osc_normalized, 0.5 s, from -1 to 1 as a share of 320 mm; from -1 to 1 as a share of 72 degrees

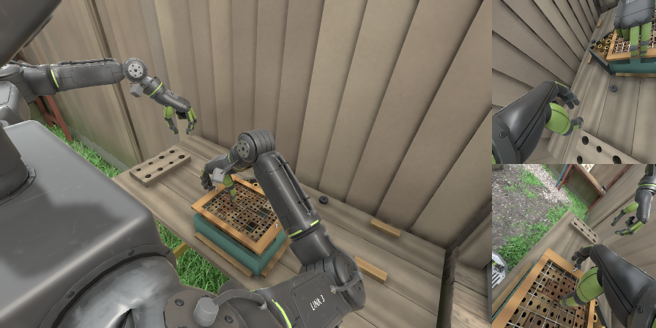R 382 74 127, 3 4 -100, -1 100 4, 79, tips 15 -1 125, 24 93 126, 7 92 126, -10 42 56, -22 41 51. L 473 326 194, 0 -1 -100, -72 70 0, 25, tips 15 -27 124, 23 -67 125, 6 -67 125, -10 -40 66, -22 -39 60. Base. Camera 38 -282 593, 63 48 -60, 61 -79 1

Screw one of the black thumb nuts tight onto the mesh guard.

[0.000, 0.000, 0.059, 0.000, 0.000, 0.000, -0.69, 0.000, 0.000, 0.000, 0.000, 0.006, 0.000, 0.000, 0.009, 0.000, 0.001, -0.003, 0.027, -0.002, -0.004, 0.015, 0.000, 0.000, 0.000, 0.000, 0.000, 0.000, 0.48, 0.000, 0.000, 0.000, 0.000, 0.000, 0.000, 0.000, 0.000, 0.000, 0.000, 0.000, 0.000, 0.000, 0.000, 0.000, 0.000, 0.000, 0.000]
